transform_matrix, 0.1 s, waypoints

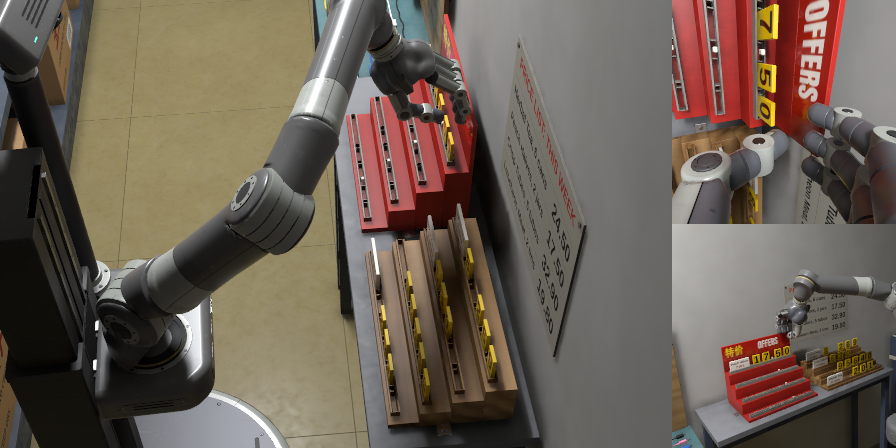R 614 243 268, 54 -2 -84, 84 -3 54, 15, tips 0 -8 174, 30 31 178, 0 30 180, -30 31 178. Camera 291 -1091 1448, 7 68 -73, 99 -12 -2
matrix: 0.037 0.843 0.536 0.614 0.999 -0.032 -0.018 0.243 0.002 0.536 -0.844 0.268; gripper: 0.015; thumb: 0.000 -0.008 0.174; index: 0.030 0.031 0.178; middle: 0.000 0.030 0.180; ring: -0.030 0.031 0.178

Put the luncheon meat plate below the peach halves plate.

matrix: 0.038 0.826 0.563 0.613 0.999 -0.030 -0.022 0.230 -0.001 0.563 -0.826 0.286; gripper: 0.017; thumb: 0.000 -0.008 0.173; middle: 0.000 0.031 0.180
